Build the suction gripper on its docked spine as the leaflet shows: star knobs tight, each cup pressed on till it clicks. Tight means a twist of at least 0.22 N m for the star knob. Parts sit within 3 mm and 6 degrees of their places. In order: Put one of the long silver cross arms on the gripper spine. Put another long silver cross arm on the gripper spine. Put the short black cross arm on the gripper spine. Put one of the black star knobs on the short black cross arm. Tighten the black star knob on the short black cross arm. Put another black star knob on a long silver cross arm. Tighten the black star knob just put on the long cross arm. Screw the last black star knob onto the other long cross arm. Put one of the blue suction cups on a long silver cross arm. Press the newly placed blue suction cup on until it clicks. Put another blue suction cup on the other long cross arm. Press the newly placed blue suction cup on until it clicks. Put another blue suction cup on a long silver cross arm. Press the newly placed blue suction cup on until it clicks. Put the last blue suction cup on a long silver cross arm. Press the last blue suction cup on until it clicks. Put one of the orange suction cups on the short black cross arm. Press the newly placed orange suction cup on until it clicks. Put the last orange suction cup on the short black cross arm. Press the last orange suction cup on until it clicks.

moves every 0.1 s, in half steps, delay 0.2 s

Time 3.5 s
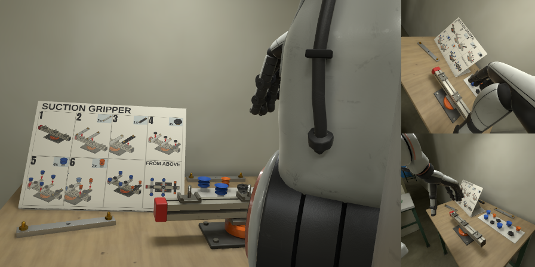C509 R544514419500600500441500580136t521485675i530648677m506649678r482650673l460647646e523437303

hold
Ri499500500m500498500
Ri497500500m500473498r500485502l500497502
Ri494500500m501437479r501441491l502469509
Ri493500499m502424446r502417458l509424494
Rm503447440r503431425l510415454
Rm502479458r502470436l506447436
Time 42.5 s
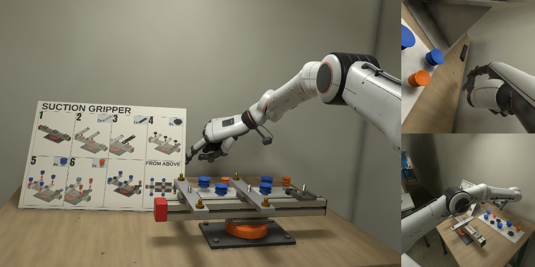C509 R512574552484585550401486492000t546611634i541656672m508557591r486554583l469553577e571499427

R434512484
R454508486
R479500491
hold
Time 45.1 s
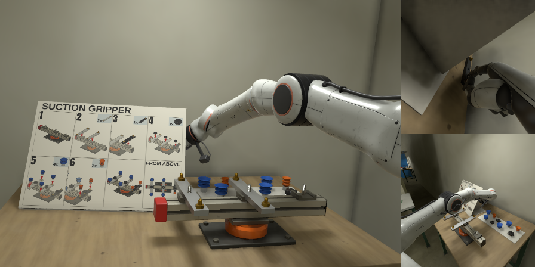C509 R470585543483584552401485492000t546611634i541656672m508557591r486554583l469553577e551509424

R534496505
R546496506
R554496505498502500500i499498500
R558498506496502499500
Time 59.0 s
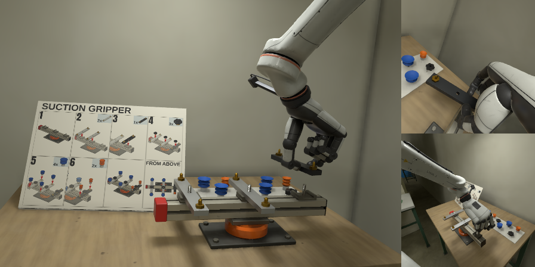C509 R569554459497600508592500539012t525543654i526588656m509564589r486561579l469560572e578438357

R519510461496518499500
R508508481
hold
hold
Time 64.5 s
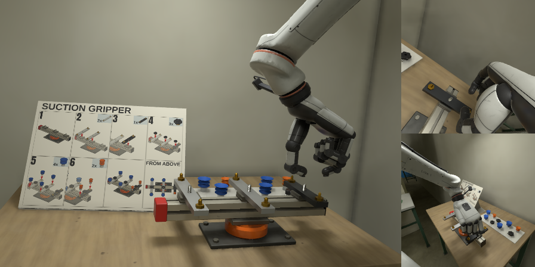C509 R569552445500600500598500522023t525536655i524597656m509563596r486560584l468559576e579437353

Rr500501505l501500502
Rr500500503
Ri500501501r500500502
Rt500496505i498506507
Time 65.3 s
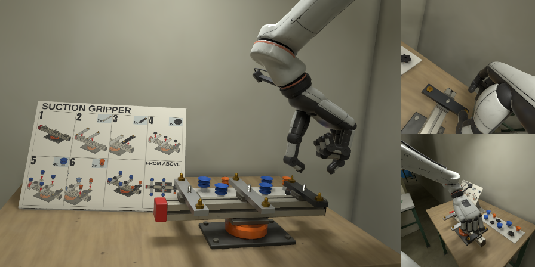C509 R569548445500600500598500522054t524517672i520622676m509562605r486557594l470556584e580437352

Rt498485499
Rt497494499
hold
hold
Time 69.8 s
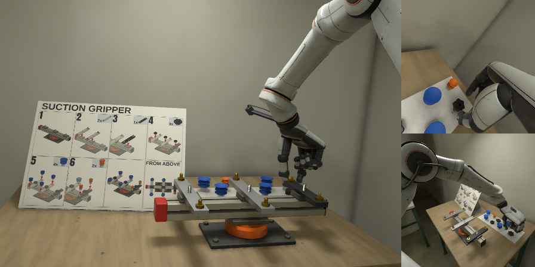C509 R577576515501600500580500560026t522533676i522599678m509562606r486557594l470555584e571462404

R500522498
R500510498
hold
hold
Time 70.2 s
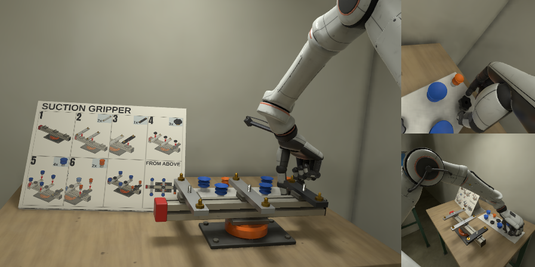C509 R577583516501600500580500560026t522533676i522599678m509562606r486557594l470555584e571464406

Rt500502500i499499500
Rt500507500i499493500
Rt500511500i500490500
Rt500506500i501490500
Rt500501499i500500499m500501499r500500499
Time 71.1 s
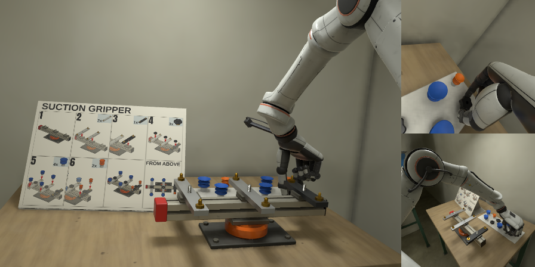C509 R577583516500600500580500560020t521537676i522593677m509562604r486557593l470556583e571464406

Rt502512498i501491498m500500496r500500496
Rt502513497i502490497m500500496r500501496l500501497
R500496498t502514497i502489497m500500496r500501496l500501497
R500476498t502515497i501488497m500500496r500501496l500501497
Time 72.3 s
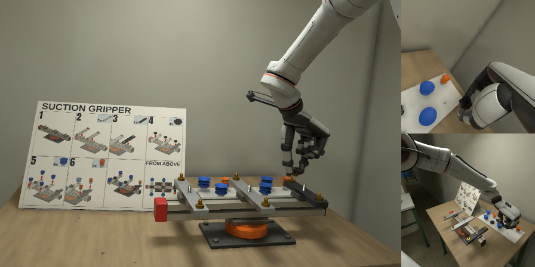C509 R575559500500600501580499560018t522539677i522593678m509564589r486560580l469559572e574447383

R488462401t501515496i502486496
R487468399
R487474399
R487480397496500501500
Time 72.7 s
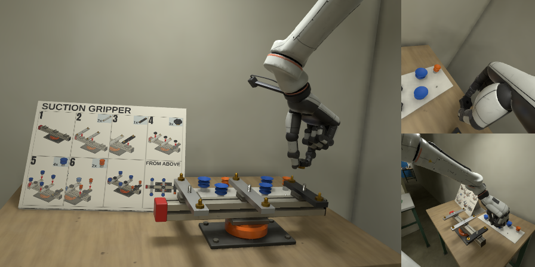C509 R573550479501600502580498560017t521540676i521593678m509564589r486561580l469559572e577439364

R489486399
R491498418
R494508443
R496510471
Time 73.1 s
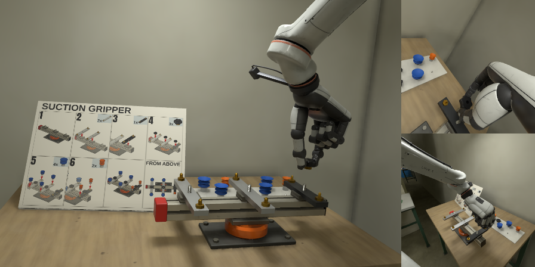C509 R570546460500600502580499560017t521540676i522593678m509564589r486561580l469559572e582437349

hold
Rt502512497i502488497
Rt501507499i501493499m500500499r500500499
Rt501506499i500495499
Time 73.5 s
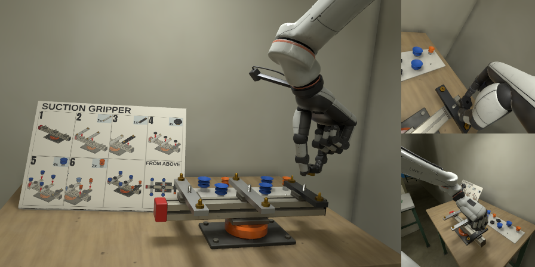C509 R569548452500600501580499560017t521540676i522593678m509564589r486561580l469559572e584437345

Ri500494499m500500501r499500500
hold
Rr500500501l501500501
hold
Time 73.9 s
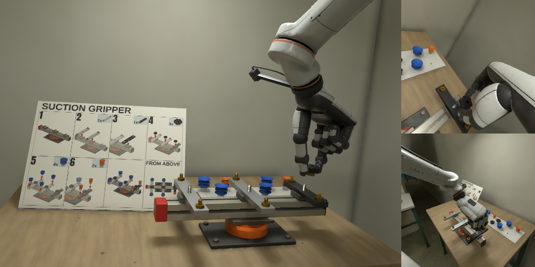C509 R569548452500600500580500560018t522539677i521593678m509564589r485561580l469559572e584437345

hold
R492510507498500498500
R485520511497500495500
R485524511497500495500
R492520507499500496500i501492498
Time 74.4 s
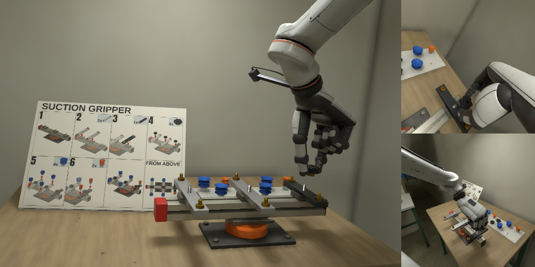C509 R568549453501600499580500560018t522539677i521594678m509564590r486561581l469559573e582437348

R498518502t501508498i502491498r500500499
R500518498t500506499i501493499
R502518498
R502518498500504500500t501507498i501493498
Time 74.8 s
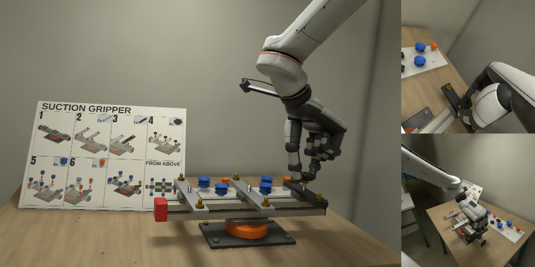C509 R566554455504600498580498560018t522539677i521593678m509564590r486561581l469559573e580437352

R500510500502528500500t501506498i501494498
R500500500504556501500
R500500500502566498500t502508499i501493499
R498500502500568498500t502510498i501491498m500500499l500500499
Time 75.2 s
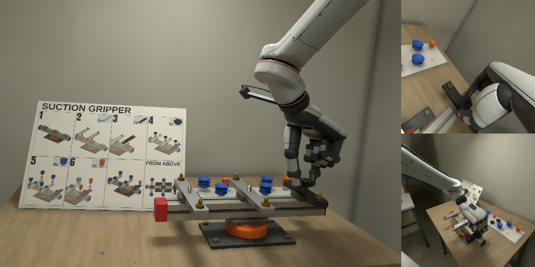C509 R567557454503600499588498548018t521539676i522593678m509564590r486561580l469559573e576438359

R498498502500568498500t503511498i501490498
R500500500500564498500t503512498i501487497
R500500500500540500500t504513497i502486496
Rt503513497i502485496
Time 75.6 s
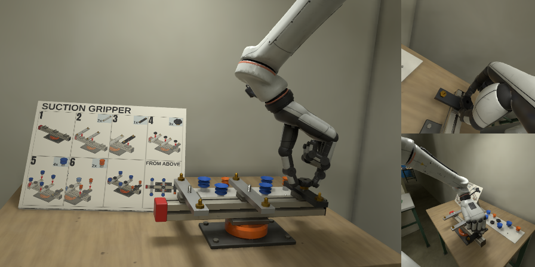C509 R566557454504600499600496504017t520540676i522593678m509564589r486561580l469559572e571442369

R500498500500502500500
hold
Rt502510498i501489497
Rt501503499i501496499
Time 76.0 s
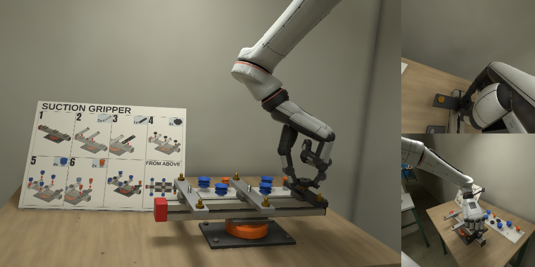C509 R566557454504600498599496486017t521541676i521593678m509564589r486561580l469559572e569444374

Rt500499500i500501500
Rt500498500
Rt500498500i500501500
Rt500497500i500501500
Ri500502500
Ri500502500
hold
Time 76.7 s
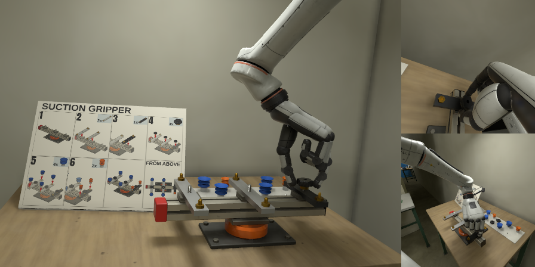C509 R566557455504600498599496486022t520537676i521597678m509564589r486561580l469559572e569444374

Rt501499500m500498507r500499502l501498505
R500500502m500499508r500497509l500498504
R484500525501498504500t501498501m500500508r500498506l501497508
R470500543503496507500m500500503l501499505
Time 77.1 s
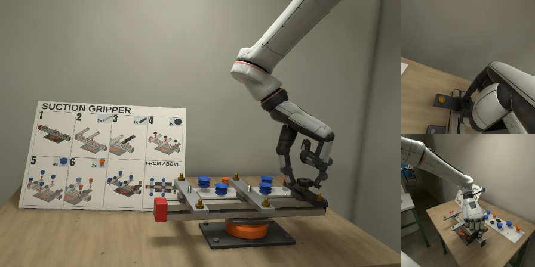C509 R566557455504600498599496486023t521536676i521598678m509562593r486560581l469558575e569444374

R484500509503496505500t500499500i500497499m500500503r500500503l500500504
R502500460502496502500m500500503l501500502
R497498436502496502500i500495499r500500503l501500502
R485498435i500491499m499499505r500500503l501500502
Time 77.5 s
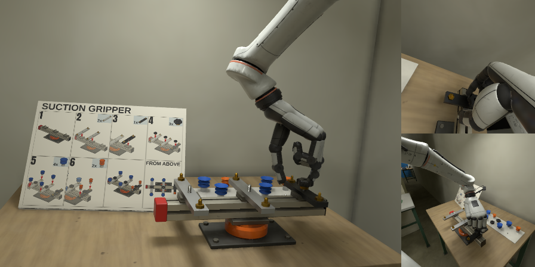C509 R563557459501600500599499489026t521535677i522602679m509562599r486558588l469556581e568445376

R522498456500498500500i500488499m499500503l500499502
R570498480498496500500i501489498m500500503r500499502
R556498516498496502500i500498499
R512498548i500502500r500499501
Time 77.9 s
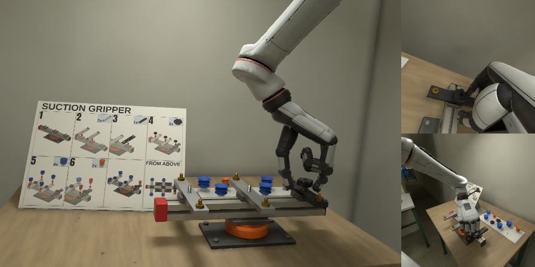C509 R566557448501600501600499492023t521535676i521596678m509562603r486558592l470556584e572441367

R503500562500496498500t504502500i500504501r500500501
R511500562500496498500t509506500
R475500540500498498500t509511499
R430500512502496500500t504510499i499500500
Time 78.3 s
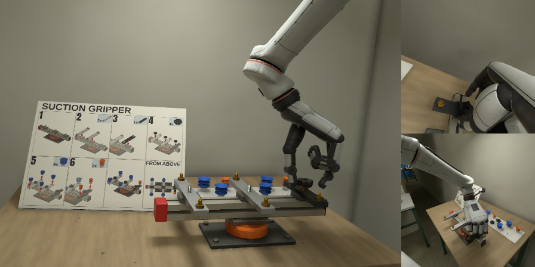C509 R571557459500600499600500495030t520528677i522598678m509562605r486557593l469555584e572443372

R448498475t500502500m500500501
R495498448502496500500t498499500
R502498435500496500500
R490500432
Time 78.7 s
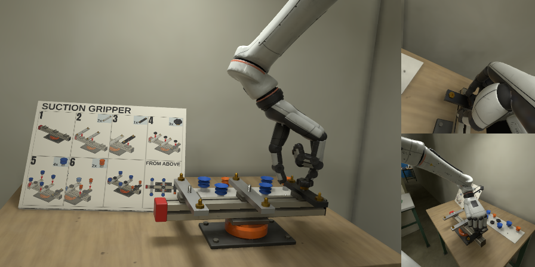C509 R563557457501600500600499498025t523536676i522603679m509562605r486557593l469555584e570443371

R528500457500498500500i500490499
R572498487498496502500i500491499
R553498521498496502500i500498500
R506498550500496500500i500501500l501500501
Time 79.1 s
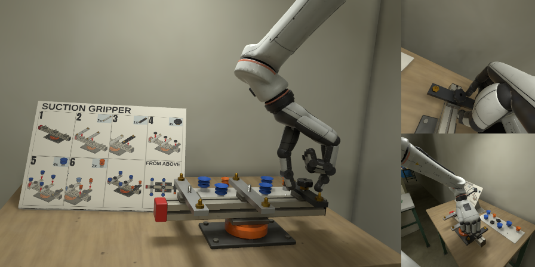C509 R567557448501600501600499501023t522535676i521598678m509562605r486557593l469555584e573440364

R496500565500496498500
R507500563500496498500t508505500i500501500
R474500537t508510500
R429498505502498500500t504510499
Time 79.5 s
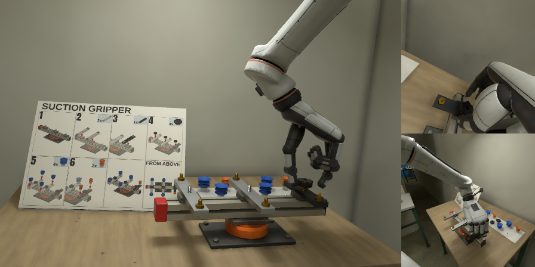C509 R570557458500600499600500504032t519527677i521597678m509562606r486557593l470555585e573441368

R449498471502496498500t500502500
R499500447502494500500t498499500
R508500434500496502500
R498500432500498502500i499494499
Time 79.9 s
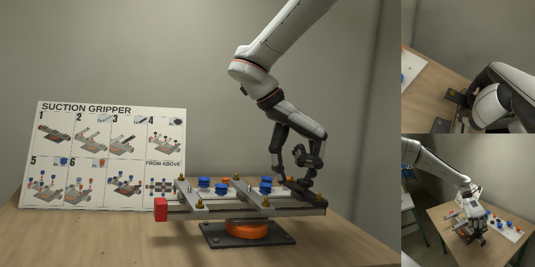C509 R562557458501600500600499507024t523537676i523601679m509562606r486557593l470555585e570443372

R531498462500498500500t499499500i499491499
R573498495498496500500i500491499
R549500527i500498500
R502500549498498500500i500501500
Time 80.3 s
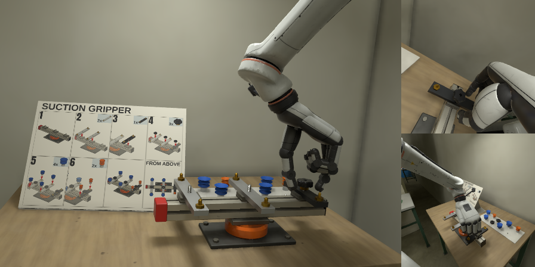C509 R568557448500600501599499510024t521535677i521598678m509562605r486557593l470555585e574439361

R491500563500496498500t504502500
R509500563t509506500i500501500
R518500541t508511499
R511500515502498500500t504511499
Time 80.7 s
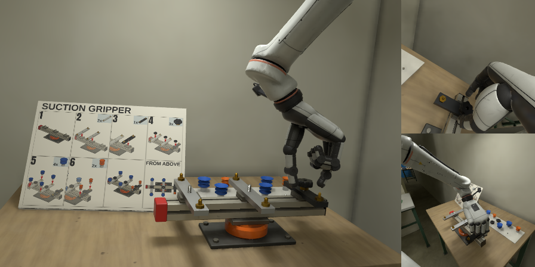C509 R570557458500600499599500513033t518526677i521598678m509562606r486557593l470555585e574440366

R502498500t502506499
Rt499500500
Rt498497500
hold
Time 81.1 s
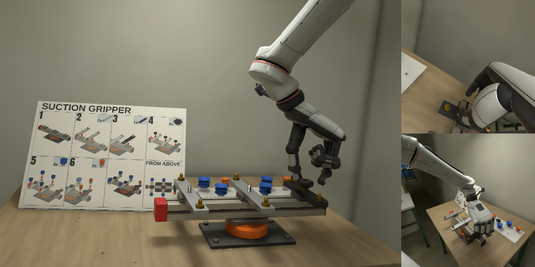C509 R572557462500600500599500514020t524538676i521598678m509562606r486557593l470555585e574441369

R475498495t498498500
R431498489500498500500
R432500475500496500500
R483500457500496500500
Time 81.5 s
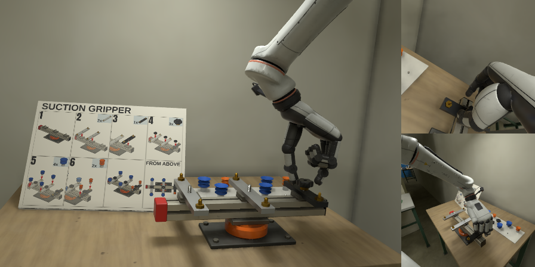C509 R568557461500600500599500514024t522535676i521598678m509562606r486557593l470555585e573441369

R515500442500496502500
R507500430498498502500
R516500446498498500500i499491498
R561500484498496500500i500489498
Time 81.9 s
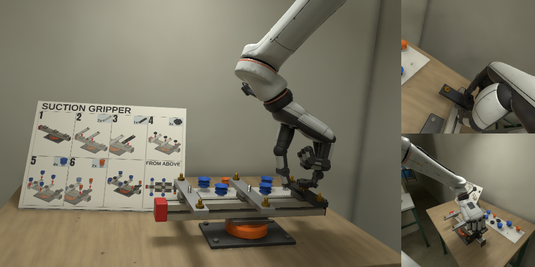C509 R563557452500600501598500518028t521535676i521606679m509562606r486557593l470555585e573440365

R568500519i500495499
R520498541498498502500i500500501
R486500556500496500500
R494498568502496498500t506503500i500501500
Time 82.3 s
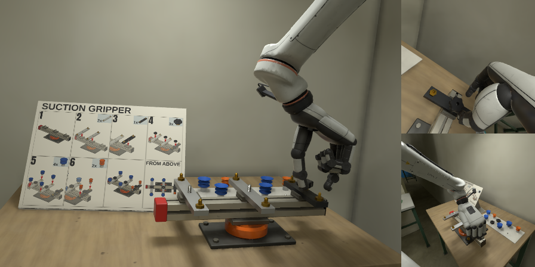C509 R572557451499600499598501521026t516532676i521597678m509562605r486557593l470555585e576439360

R485500550502498498500t509509500
R442500512500496500500t506512499
R436498474
R485498454502496498500t499500500
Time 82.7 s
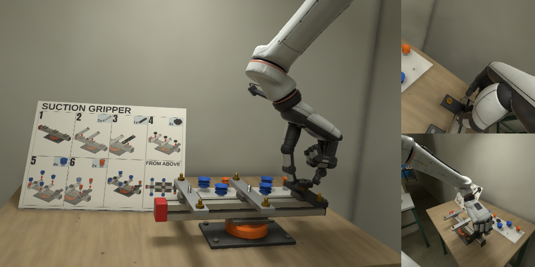C509 R565557461500600499597500524023t523536677i521598678m509562606r486557593l470555585e572441368

R520500445502496500500t498498500
R511500431500498502500
R519500449500498502500i499492499
R562500489498496502500i500490499
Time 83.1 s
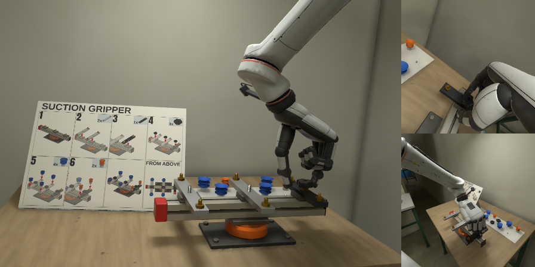C509 R564557450500600501596499527027t522535676i521606679m509562606r486557593l470555585e575439359

R566500524498496502500
R513498544i500499500
R480498555500498498500i500501500
R488498567501496496500
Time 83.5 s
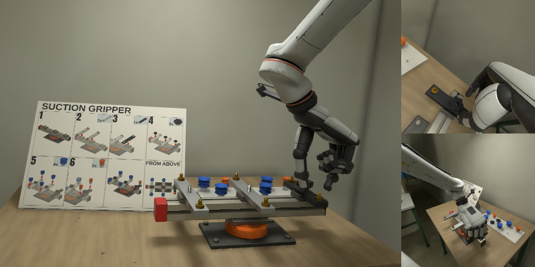C509 R573557451499600500596501529026t518532676i521597678m509562605r486557593l470555585e579438356

R479500549500496498500t509509500
R442500504502496500500t506513499
R439498469t502506499
R489498455502496500500t499500500
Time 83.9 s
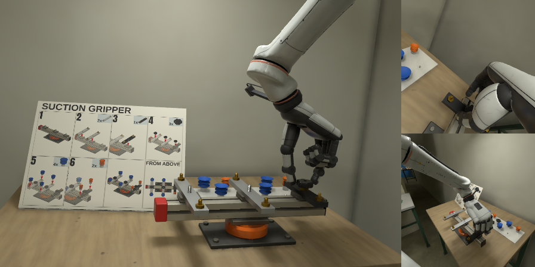C509 R564557460500600499595500532023t523536677i521598678m509562606r486557593l470555585e573440365

R524500446500496502500t498498500
R519500432498498502500
R525500450500498500500i500492499
R562500495500496500500t499499500i500490499
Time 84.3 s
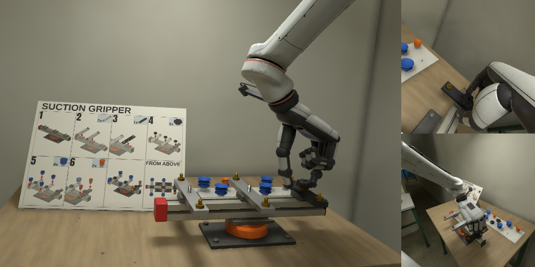C509 R564557450500600500594500535027t522536676i521605679m509562606r486557593l470555585e577438357

R561500529498496502500
R509498543i500500501
R475498552500496498500i500502500
R482498566t506503500
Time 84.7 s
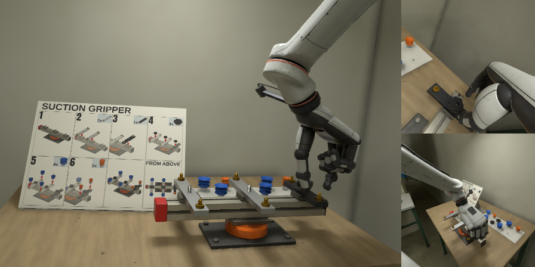C509 R572557452499600499593501538026t515532676i521597678m509562605r486557593l470555585e579438356

R475498548502496498500t509509500
R440500502t507513499
R430498473502498500500
R461498479t499500500
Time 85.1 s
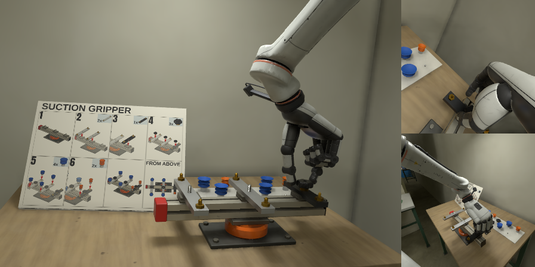C509 R566557461500600499591500541025t522534677i521598678m509562606r486557593l470555585e575439363

R493500494t498498500
Rt498498500
hold
R513498488500498500500
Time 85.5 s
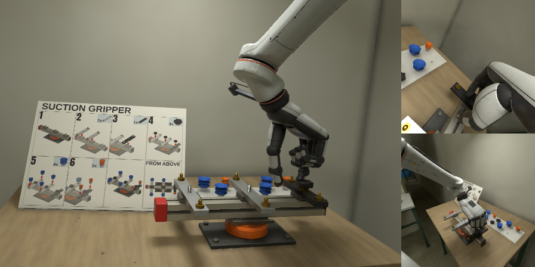C509 R559557458501600500591499541023t522536676i521598678m509562606r486557593l470555585e573440363

R533498470500496500500
R537498451
R522500433500498500500
R528500453500498500500i499492499
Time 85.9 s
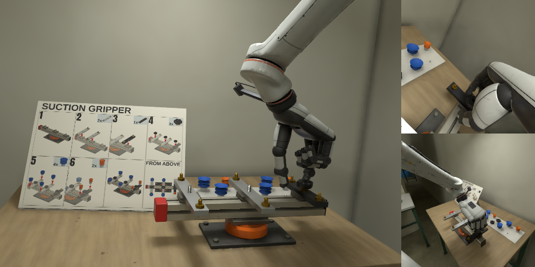C509 R563557455500600500590500544027t522535676i522603679m509562606r486557593l470555585e575439359

R563500501498496500500i500490499
R558500537498496500500i500496500
R504500546498496500500i501500500
R469498549i500501500
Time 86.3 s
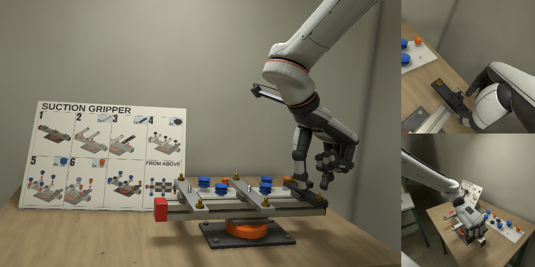C509 R573557451499600500589501546024t521534676i521597678m509562605r486557593l470555585e581437352

R474498562502498498500
R470498545502496498500t510509500
R440500495502496500500t507514499
R443498459502496500500t502507499
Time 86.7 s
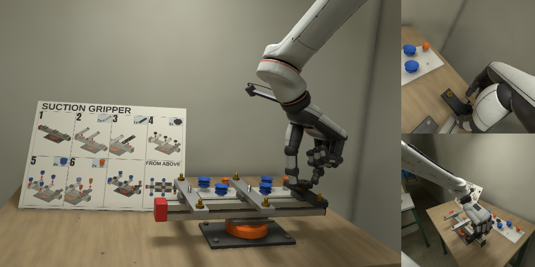C509 R568557461500600499588500548032t520527677i521598678m509562606r486557593l470555585e577438359

R498498453502496500500t499500500
R533498452500496502500t498498500
R530502435498498502500
R534500456500498500500t499499500i500491499
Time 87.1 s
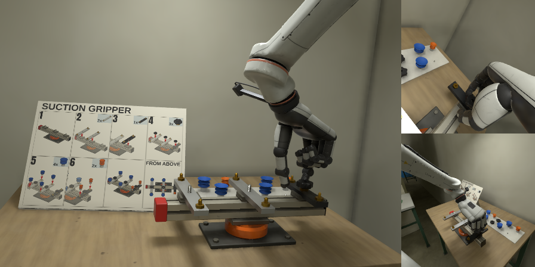C509 R562557455500600501586499551025t523537676i522604679m509562606r486557593l470555585e577438357

R562498507500496500500t499499500i500490499
R555500540498496500500i500496499
R501500545i500501500
R467498548500498498500
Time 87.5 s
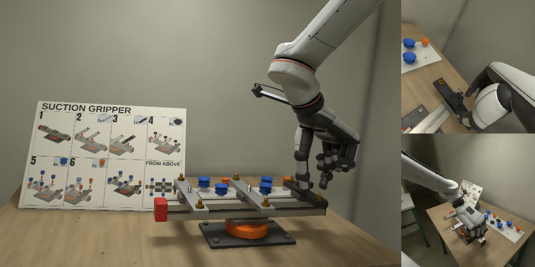C509 R573557452499600500584501554024t521535676i521596678m509562605r486557593l470555585e582437349

R471498559502496498500t507503500
R465500541502496500500t510510500
R439500491502496500500t509515499
R448498454502496500500t503507499
